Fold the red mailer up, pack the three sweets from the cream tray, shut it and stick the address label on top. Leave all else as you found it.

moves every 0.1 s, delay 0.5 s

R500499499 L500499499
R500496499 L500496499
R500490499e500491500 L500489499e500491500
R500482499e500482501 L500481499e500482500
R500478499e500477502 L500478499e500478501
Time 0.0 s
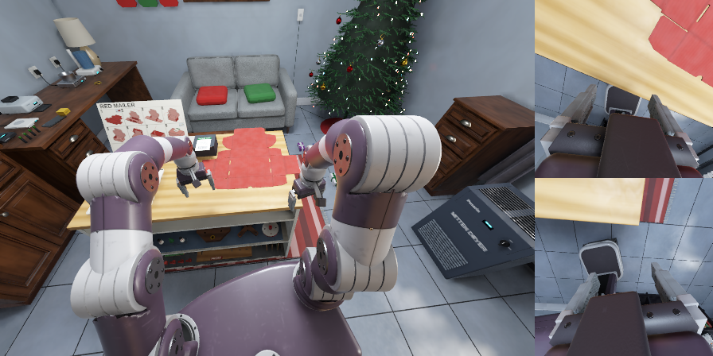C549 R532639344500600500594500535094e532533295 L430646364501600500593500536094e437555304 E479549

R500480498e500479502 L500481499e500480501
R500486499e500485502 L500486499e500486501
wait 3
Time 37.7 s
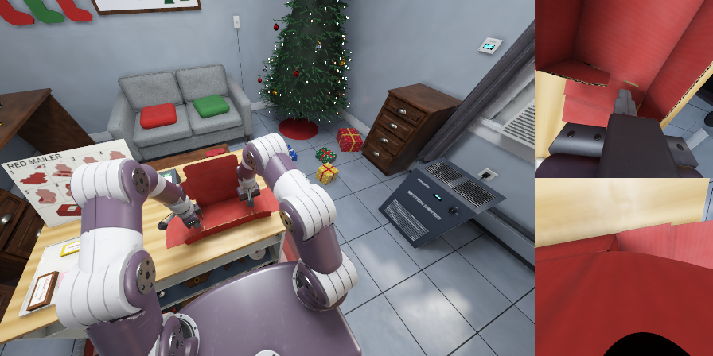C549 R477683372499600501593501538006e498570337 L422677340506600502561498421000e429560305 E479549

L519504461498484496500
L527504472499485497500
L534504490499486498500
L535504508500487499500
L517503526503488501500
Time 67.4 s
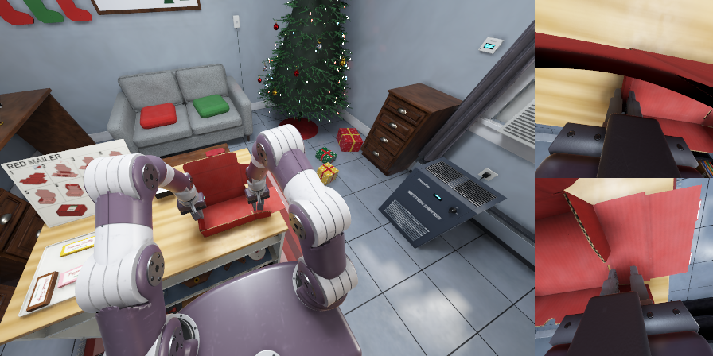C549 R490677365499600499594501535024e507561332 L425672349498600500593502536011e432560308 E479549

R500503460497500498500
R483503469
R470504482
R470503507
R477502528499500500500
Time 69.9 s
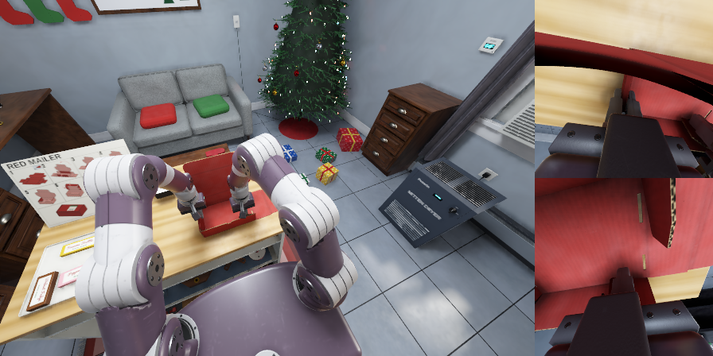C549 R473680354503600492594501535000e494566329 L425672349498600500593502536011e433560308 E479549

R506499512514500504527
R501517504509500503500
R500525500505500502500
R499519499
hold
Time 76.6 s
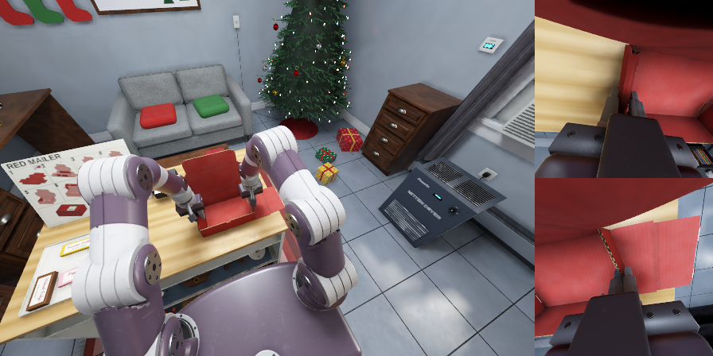C549 R480675371498600506593500535005e502562332 L425673349510599502593490535020e429560307 E479549

hold
L500511499499501499507
hold
hold
hold
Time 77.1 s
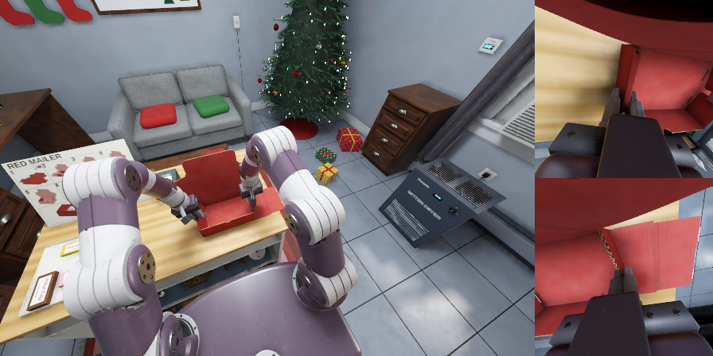C549 R480675372498600506594500535005e502563333 L425673350522597508591477534018e424561307 E479549

hold
L499496499502500494510
L499487499504500488506
L500486500505500487500
L502496501504500488493
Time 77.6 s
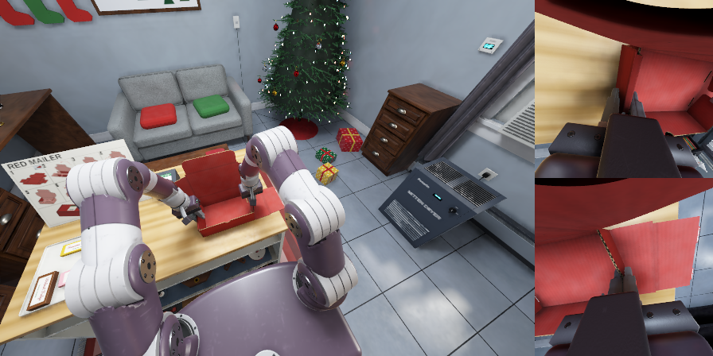C549 R480675372498600506593500536005e501563333 L425675350521597508591477534019e424562308 E479549

L504505501503500493500
L505509501
L505511501500501498500
L505512500
L505513500500500498506
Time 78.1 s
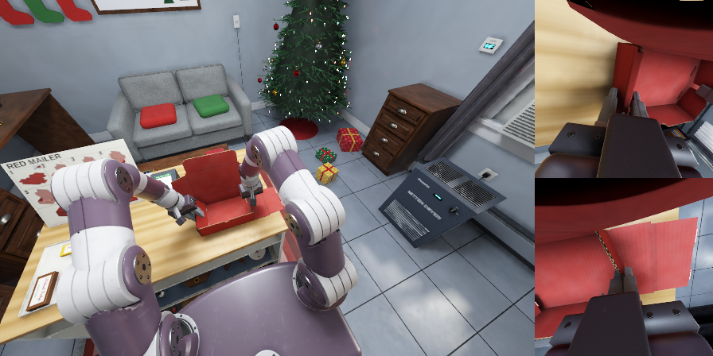C549 R480675371498600506593500535006e502563332 L425671349533594512588465533026e420561305 E479549

hold
hold
hold
hold
hold
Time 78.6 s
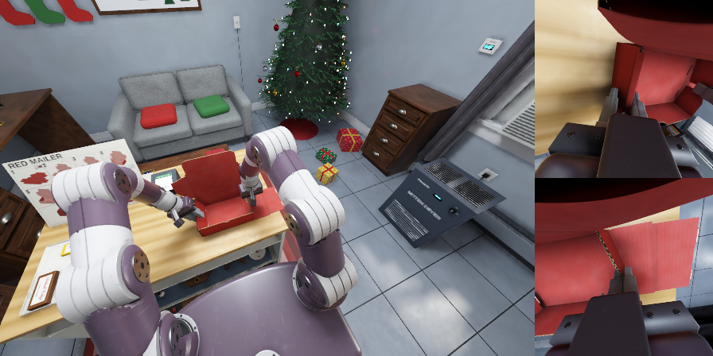C549 R480675372498600506593500535005e502563333 L425673350537592514586460532024e418564306 E479549

L504503500498501502510
L502496500496501507500
L502491501495500512493
L501491500494500515465
L500496500494500516500
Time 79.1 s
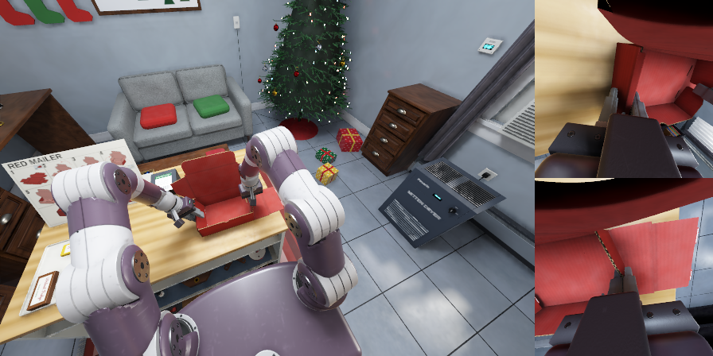C549 R480675372498600506593500536005e502563333 L425674350537592515586460532024e418564306 E479549

L498499500494500515500
L498500500497500510500
L502500501499500503500
hold
hold
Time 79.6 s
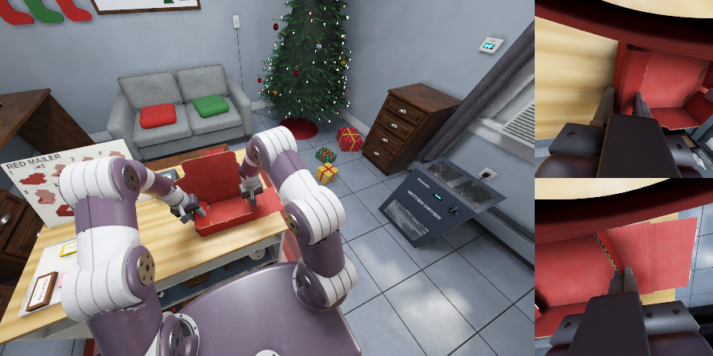C549 R480675371498600506593500535006e502563332 L425671349519598506592480534035e424560305 E479549

hold
hold
L500500504506501493510
L498500506511502487506
L496499504512501485500
L498498502511499484500
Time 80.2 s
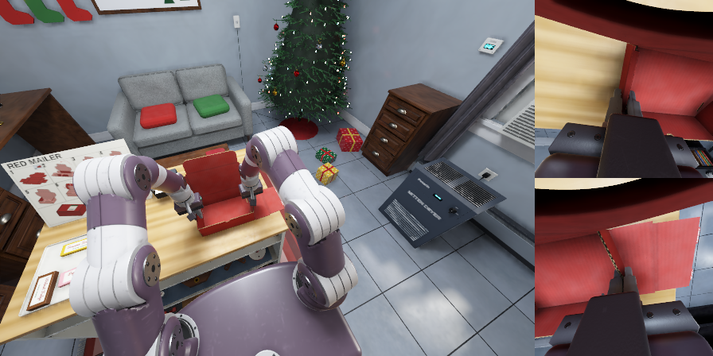C549 R480675371498600506593500536006e502563333 L425672349506600502593494535012e430559307 E479549

L500497502511498483500
L501496501511498483504
L502496501511498483500
L502496500511498483500
L501496500511498483500
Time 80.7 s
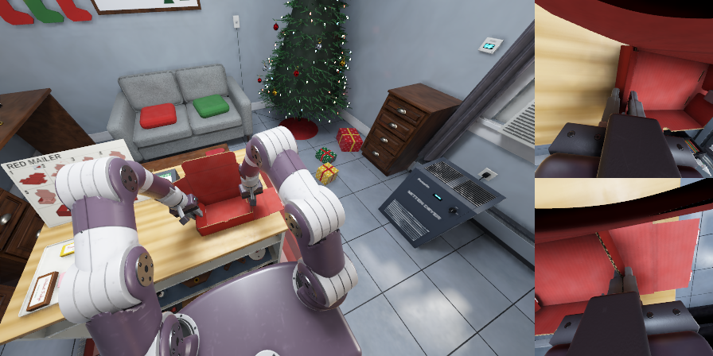C549 R480676371498600506593500536006e502563333 L424671351523596514591474532019e424559305 E479549

L501496499510498484500
L501498499508498484500
L502500499506499485500
L504505500503500490510
L506509501
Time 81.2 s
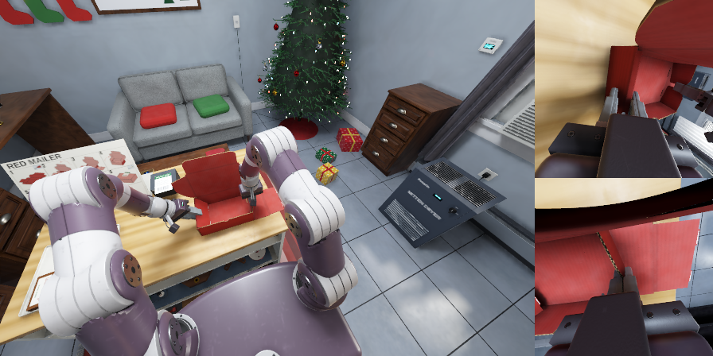C549 R480676371498600506593500536006e502563333 L424670351549581534577442527024e414563301 E479549

L506510500
L504510500500500500490
L503509499
L503507499499500500500
hold
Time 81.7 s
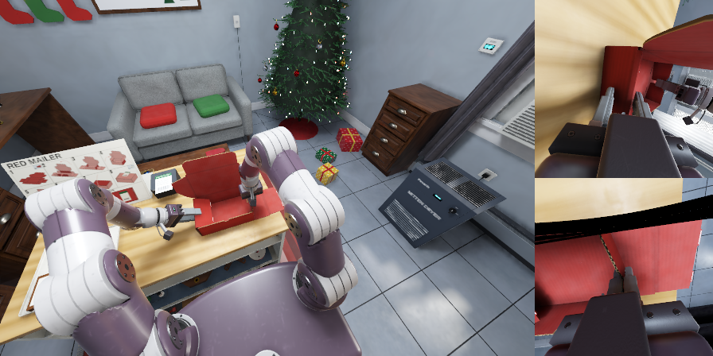C549 R480676371498600506593500536007e502563333 L424670351564564543562424521036e405571300 E479549

hold
hold
hold
L504498499496503501510
L504489498492506504500
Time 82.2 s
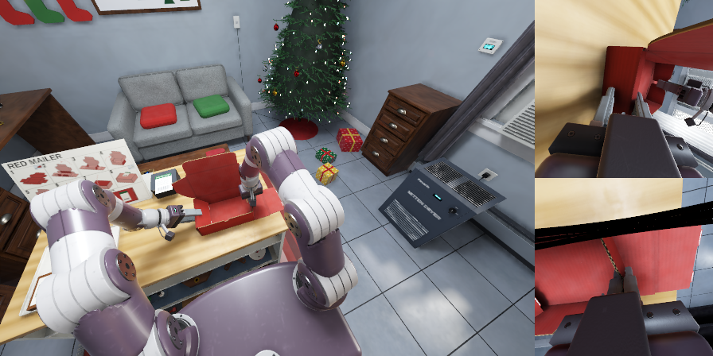C549 R480676371498600506593500536007e502564333 L424671352563564543562425521034e404573302 E479549

L502481499490507506500
L500479498490507506490
L500483499492506505469
L500489500493505504500
L501495500
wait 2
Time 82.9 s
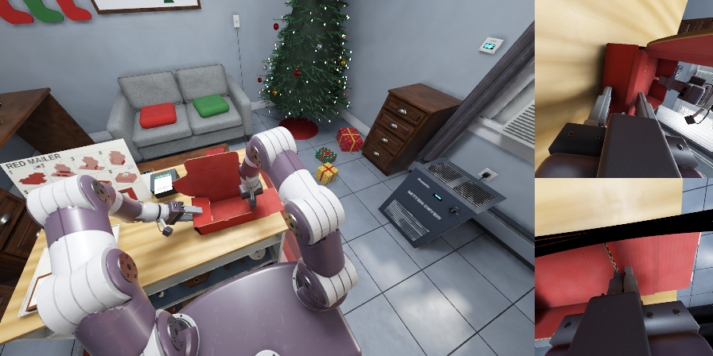C549 R480676371498600505593500536007e502563332 L425667350562571533567430524045e408567301 E479549

hold
L500505499
L498511499500500500510
L490510496
L481505492500500500508
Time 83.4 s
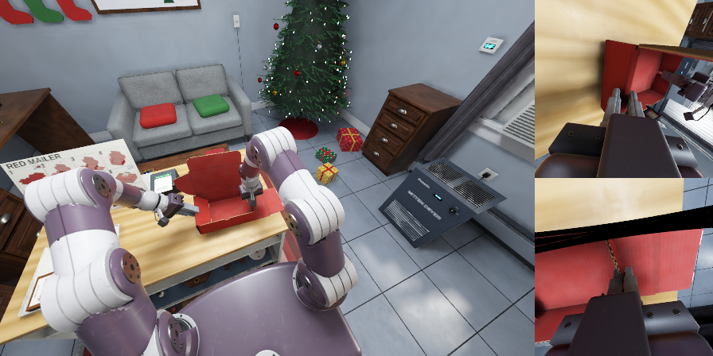C549 R480677371497600505593501535007e502563332 L424663350560577521573437525016e411564301 E479549

L473499489501500502500
L471495488500500505466
L479491492498500507500
L489489496496500507500
L497492498496500505500
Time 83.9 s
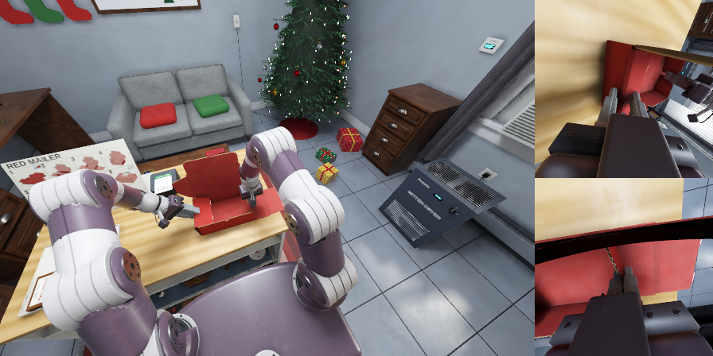C549 R480677371498600505594500535007e502564332 L422666350560577521573437525026e409566301 E479549

L500497499
hold
hold
hold
hold
